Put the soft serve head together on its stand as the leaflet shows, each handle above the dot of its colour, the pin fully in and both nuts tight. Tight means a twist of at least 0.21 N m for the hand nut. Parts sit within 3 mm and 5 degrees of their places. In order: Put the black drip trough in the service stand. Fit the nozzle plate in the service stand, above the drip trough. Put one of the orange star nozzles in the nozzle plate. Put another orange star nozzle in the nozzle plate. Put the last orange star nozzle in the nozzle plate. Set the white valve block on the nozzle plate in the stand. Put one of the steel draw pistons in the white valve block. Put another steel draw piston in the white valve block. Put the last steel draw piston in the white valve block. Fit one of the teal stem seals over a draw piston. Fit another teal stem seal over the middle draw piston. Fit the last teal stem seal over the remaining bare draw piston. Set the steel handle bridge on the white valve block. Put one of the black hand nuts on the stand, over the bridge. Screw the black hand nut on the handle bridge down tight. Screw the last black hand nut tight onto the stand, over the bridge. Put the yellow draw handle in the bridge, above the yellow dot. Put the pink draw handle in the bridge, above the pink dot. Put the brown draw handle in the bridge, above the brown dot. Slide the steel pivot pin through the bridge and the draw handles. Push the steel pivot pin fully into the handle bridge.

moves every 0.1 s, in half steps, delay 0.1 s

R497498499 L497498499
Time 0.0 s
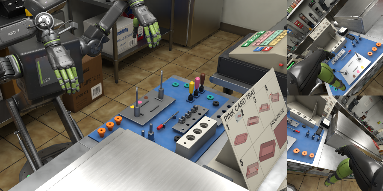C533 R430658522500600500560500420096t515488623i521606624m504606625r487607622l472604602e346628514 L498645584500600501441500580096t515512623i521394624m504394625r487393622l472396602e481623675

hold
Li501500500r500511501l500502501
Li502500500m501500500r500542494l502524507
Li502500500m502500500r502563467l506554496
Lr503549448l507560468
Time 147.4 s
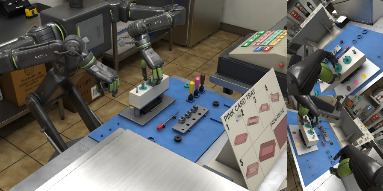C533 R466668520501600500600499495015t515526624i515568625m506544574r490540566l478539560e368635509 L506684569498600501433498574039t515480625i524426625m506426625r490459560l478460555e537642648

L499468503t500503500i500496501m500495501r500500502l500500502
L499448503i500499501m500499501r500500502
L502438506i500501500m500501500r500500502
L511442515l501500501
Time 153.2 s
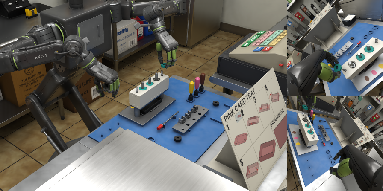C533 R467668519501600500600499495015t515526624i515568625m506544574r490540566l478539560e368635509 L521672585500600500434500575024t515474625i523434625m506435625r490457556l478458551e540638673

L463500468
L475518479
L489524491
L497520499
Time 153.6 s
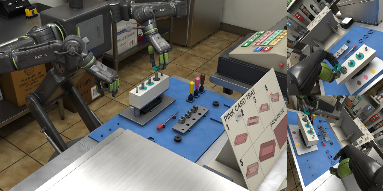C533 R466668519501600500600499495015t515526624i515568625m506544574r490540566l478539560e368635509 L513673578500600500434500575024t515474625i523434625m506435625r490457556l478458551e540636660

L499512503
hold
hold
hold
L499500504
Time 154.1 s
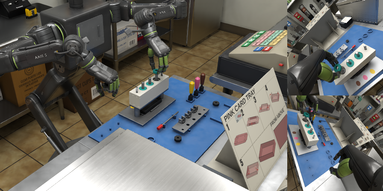C533 R466668520501600500600499495015t515526624i515568625m506544574r490540566l478539560e368635509 L513675578500600500433500575024t515474625i523434625m506435625r490457556l478458551e540638660

L500502506501498497500
L502504506503500497500
L501506504
L499508503500500500500t499489497
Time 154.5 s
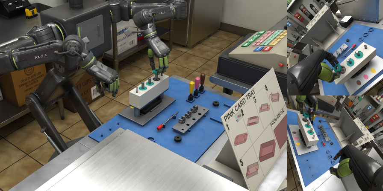C533 R466668519501600501600499495015t515526624i515568625m506544574r490540566l478539560e368635509 L514676578501600501433500575024t515474625i523434625m506435625r490457556l478458551e540638659

L499508503
L499506503
L499504504
L499502504
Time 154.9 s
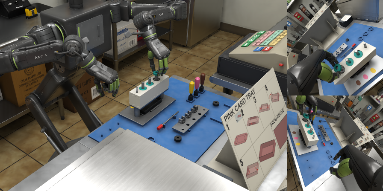C533 R466668519501600501600499495015t515526624i515568625m506544574r490540566l478539560e368635509 L513678578501600501433500574024t514473624i523434625m506435625r490457556l478458551e540639659

hold
hold
L501508502
L501518502
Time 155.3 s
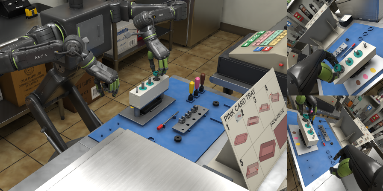C533 R466668519501600501600499495015t515526624i515568625m506544574r490540566l478539560e368635509 L513679578501600501433500575024t514473624i523434625m506435625r490457556l478458551e540639659

L499522503
L499520503
L499516504
L501508504t501492498i500504499m500504498
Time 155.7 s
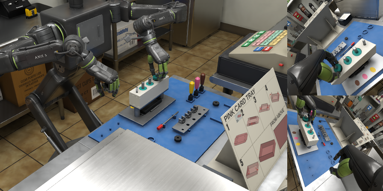C533 R466668519501600501600499495015t515526624i515568625m506544574r490540566l478539560e368635509 L513684578501600502433500575024t514473624i523434625m506435625r490457556l478458551e540642659

L501502502t500497500i500501500m500501500
Lt500501500i500499500m500499500
Lt500503500i500497500m500497500
Lt500505500i500495500m500495500
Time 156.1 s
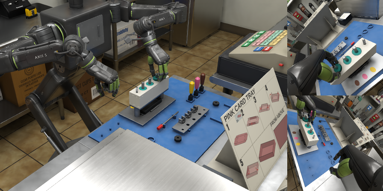C533 R466668520501600500600499495015t515526624i515568625m506544574r490540566l478539560e368635509 L513684578501600501433500574027t514475625i524433625m506434626r490457556l478458551e540643660

Lt501506500i500493500m500492500r500500503l501502502
Lt501506500i500496500m500495500r500501504l500501502
Lt501503500m500497500r500502507l500502505
L499496503t501500500r500501504l500500504
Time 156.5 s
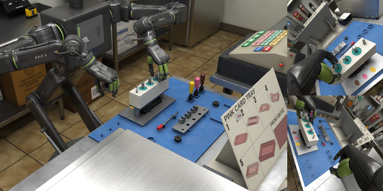C533 R466668520501600501600499495015t515526624i515568625m506544574r490540566l478539560e368635509 L513684578501600501433500575039t514481624i524427625m506427625r490458559l478460553e540643660

L499482503m501499500r499500503l500500502
L501466502t500505500i500494500m501494500r500500502l500500502
L503450501t500516500i500483500m500483500r500500502e497468497
L504444499r500500502e497464497
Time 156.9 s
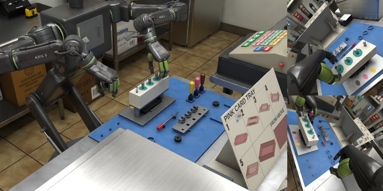C533 R467668519501600501600499495015t515526624i515568625m506544574r490540566l478539560e368635509 L514680578501600501433500574046t515484625i524423625m507422626r490459564l478460557e540641659

L517456488500498500500l501500501
L532480475500496500500r500501501l501500501
L550506459498494501500
L562530449498492501500l500501501
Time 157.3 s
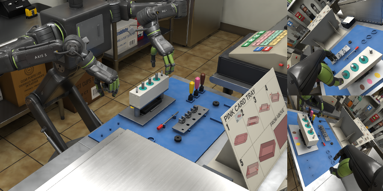C533 R466668520501600500600499495015t515526624i515568625m506544574r490540566l478539560e368635509 L519673574501600501432500573072t515496624i524410625m506410625r490460566l479460559e539636658

L567546446498492501500
L568554443498492501500
L568558443497490499500e493528464
L565562446497490499500e489524459
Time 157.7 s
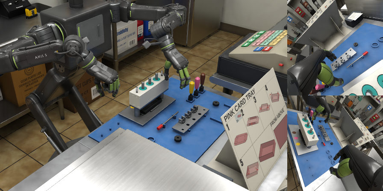C533 R467668519501600500600499495015t515526624i515568625m506544574r490540566l478539560e368635509 L534683561500600501427499569072t515497624i524410625m506409625r490460566l478461559e538642652

L562566449497490499500
L559572452497490499500
L547576462497492499500
L532578475497494499500
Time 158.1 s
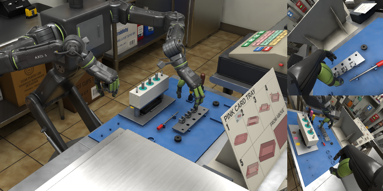C533 R466668519501600500600499495015t515526624i515568625m506544574r490540566l478539560e368635509 L547698550499600501422499563072t515497624i524410625m506409625r490460566l478461559e536649643

L517570488
L506560498
L499544503e494518495
L499528503
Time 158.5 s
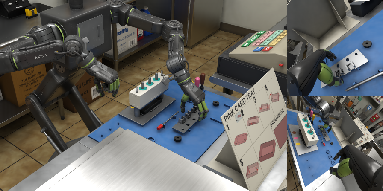C533 R467668520501600500600499495015t515526624i515568625m506544574r490540566l478539560e368635509 L550713547500600500421500561072t515497624i524410625m506409625r490460566l478461559e533657639

L501510502
L499504504
hold
hold
L501500502
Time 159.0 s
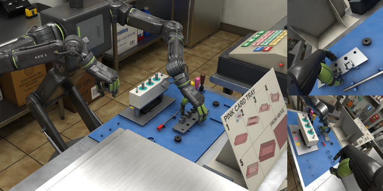C533 R466668519501600501600499495015t515526624i515568625m506544574r490540566l478539560e368635509 L550716547500600500421500561072t515497624i524410625m506409625r490460566l478461559e533658639

L501502502t500495500i500506500m500505500
hold
Lt500495500i500506500m500505500
L499498503t500496500i500506500m500505500
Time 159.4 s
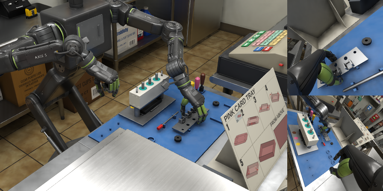C533 R466668519501600501600499495015t515526624i515568625m506544574r490540566l478539560e368635509 L550716547500600500421500561063t515493624i524415625m506414625r490460566l478461559e533659639

Lt500496500i500505500m500505500
Lt500496500i500505500m500505500
Lt500496500i500499500m500505500
Lt500493500i500503500m500503499
L499498503t501479497i499511499m500509497r500499498l501499498
Lt503466492i498518497m500516495r500500497
Lt503463491i498519497m500518495r500500497l501499497
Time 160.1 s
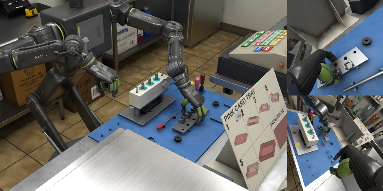C533 R467668520501600500600499495015t515526624i515568625m506544574r490540566l478539560e368635509 L550716547500600500421500561054t515488624i524419625m506419625r490460565l479461559e533659639

Lt503462490i498521496m499520495r500500497
L501494502r500500497l500500498
L499482503r500500497l500500498
L497466503r500500497l500500498
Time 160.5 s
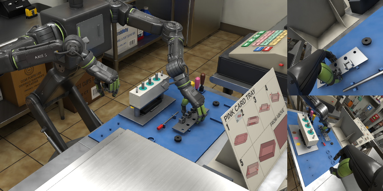C533 R466668519501600501600499495015t515526624i515568625m506544574r490540566l478539560e368635509 L550716547500600500421500562052t515487625i523420625m506420625r490460562l479460556e533659639

L486444509
L470426518r500499497l500499498
L454416527
L442418530e510458514
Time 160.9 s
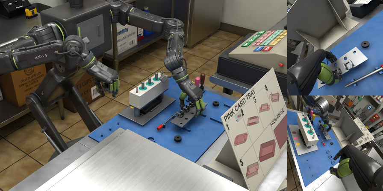C533 R467668519501600501600499495015t515526624i515568625m506544574r490540566l478539560e368635509 L547707548500600500421500561052t515487625i523420625m506420625r490460558l479460553e534655641

L437422534r499499499l500499498e509460514
L435422535e505464509
L435422535501500502500e504460505
L435426535r500498499e501460502
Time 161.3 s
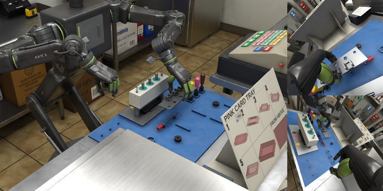C533 R467668519501600501600499495015t515526624i515568625m506544574r490540566l478539560e368634509 L534691555500600499421501561052t515487625i523420625m506420625r490458557l478458551e536647645

L434428537e497462497
L430428538e496464495
L432434536e496464493
L435444535e492464488
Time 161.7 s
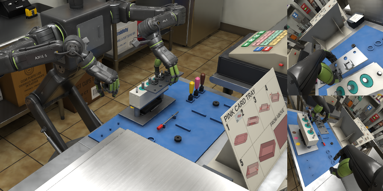C533 R466668519501600501600499495015t515526624i515568625m506544574r490540566l478539560e368635509 L519677563500600500421500561052t515487625i523420625m506420625r490457556l478458551e536639645

L441468533e492476488
L449484526e493474492
L464506520e494476495
L477524513e496492495
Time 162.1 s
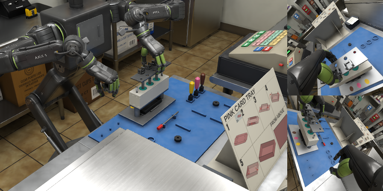C533 R466668519501600501600499495015t515526624i515568625m506544574r490540566l478539560e368635509 L507670569500600499421500561052t515487625i523421625m506421625r490457556l478458551e535633644

L490526507e501510497
L497518505e502512499
L499508504e500502500
hold
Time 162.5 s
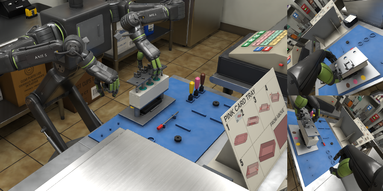C533 R467668519501600501600499495015t515526624i515568625m506544574r490540566l478539560e368635509 L504676571500600500421500561052t515487625i523421625m506421625r490457556l478458551e535633643

hold
hold
hold
L501496502
L501500502502502499500
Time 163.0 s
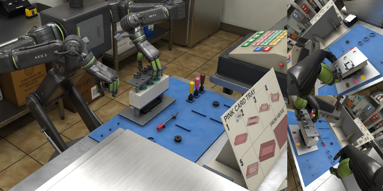C533 R466668519501600501600499495015t515526624i515568625m506544574r490540566l478539560e368635509 L503676571500600500421500561052t515487625i523421625m506421625r490457556l478458551e535633643

L499502503
L499504503
L499504504t502462489m500518495
L499504504
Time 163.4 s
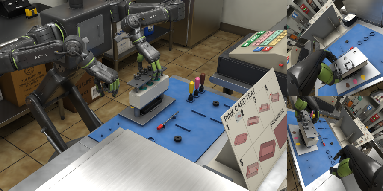C533 R467668519501600501600499495015t515526624i515568625m506544574r490540566l478539560e368635509 L504678570500600501422499562052t515487625i523420625m506421625r490457556l478458551e535634643

L497500505
hold
L496494501
L499494498
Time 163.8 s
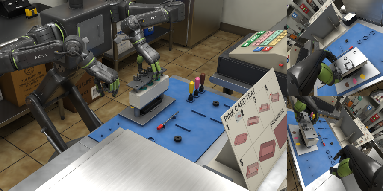C533 R467668519501600501600499495015t515526624i515568625m506544574r490540566l478539560e368635509 L503679571500600501422499562052t514487624i523420625m506420625r490457556l478458551e535635643

L502494499
L505494503
L504496505
L502496508
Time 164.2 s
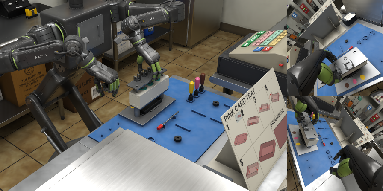C533 R466668519501600501600499495015t515526624i515568625m506544574r490540566l478539560e368635509 L504679570500600501422499562052t515487624i523421625m506420625r490457556l478458551e535635643

L500498506
L497498503
L497502503
L499504503
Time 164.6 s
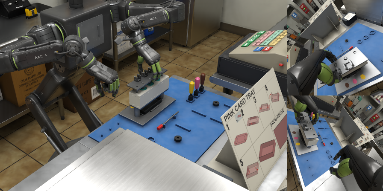C533 R467668519501600501600499495015t515526624i515568625m506544574r490540566l478539560e368635509 L504680571500600501422499562052t514487624i523421625m506420625r490457556l478458551e535635643

L499506503
L499506503
L499506503
L499504503
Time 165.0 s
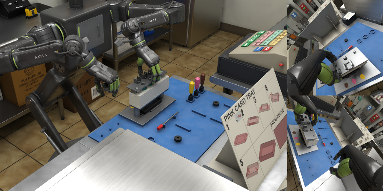C533 R467668519501600501600499495015t515526624i515568625m506544574r490540566l478539560e368635509 L504682571500600501422499562052t514487624i523421625m506420625r490457556l478458551e535637643

L499502503
hold
hold
L501500504t502471494i499515498m500514497
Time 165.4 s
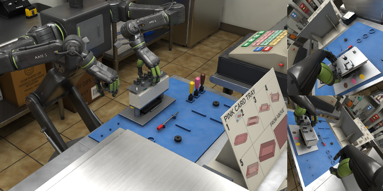C533 R466668520501600500600499495015t515526624i515568625m506544574r490540566l478539560e368635509 L503684571500600501422500562052t514487624i523421625m506420625r490457556l478458551e535638643

Lt500490499i500505499m500505499
Lt500501500i500499500m500499500
Lt500503500i500497500m500497500
Lt500504499i500495500m500495500
Lt500510499i500490500m500490500r500502504l500502504
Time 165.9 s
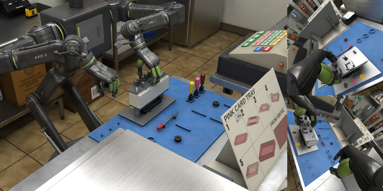C533 R466668519501600501600499495015t515526624i515568625m506544574r490540566l478539560e368635509 L504684571500600501422500562056t514490624i523419625m506419625r490457556l478458551e535638643

L499498503t501506500i500495500m500494500r500501503l500501503
Lt501502500i500498500m500498500r500502506l501502505
L499496503r500501504l501501503
L499484503t500498500r500500504
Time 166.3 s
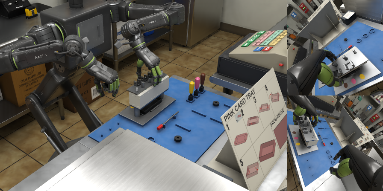C533 R466668519501600501600499495015t515526624i515568625m506544574r490540566l478539560e368635509 L504684571500600501422499562071t515497624i523412625m506411625r490458560l478460554e535638643

L501468502t500492500i500506500m500506500r500501504l500500504
L501452504t500486501i500513500m500512500
L503444503t500493500i500507500m500508500
L518450505500502500500t500490500i500504500m500504499r500500499l501500500
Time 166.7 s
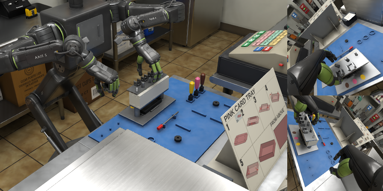C533 R467668519501600501600499495015t515526624i515568625m506544574r490540566l478539560e368635509 L504678571500600501422499562056t515489624i524418625m506418626r490460565l478461559e535635643

L537464505t500498500i500503500m500504500r500500501l501500500
L563486508500504500500t500501500i500501500m500501500r500500501e514496546
L582504508500506500500t501488498i500508499m500508499r500500499l500500499
L591518509498508501500t500499500i500501500m500501500r500499500l500501500
